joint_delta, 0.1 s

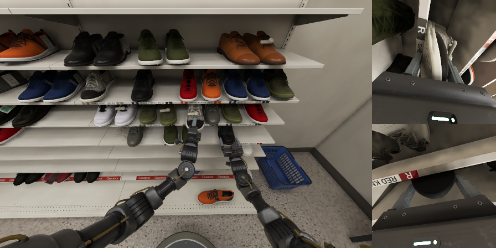R joints 13 14 -20 73 16 4 19, 688 -290 731, 100 1 0, -1 100 0, 97. L joints 27 -9 -51 76 40 -12 -84, 682 -53 887, 98 -18 10, -9 2 100, 55. Torso joints 672. Base. Head 0 42. Camera 134 0 1374, 74 0 -67, 0 -100 0

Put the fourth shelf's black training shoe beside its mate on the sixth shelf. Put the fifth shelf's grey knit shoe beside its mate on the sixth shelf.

R498501500504500498500490 L499500500503501499498490 E500500
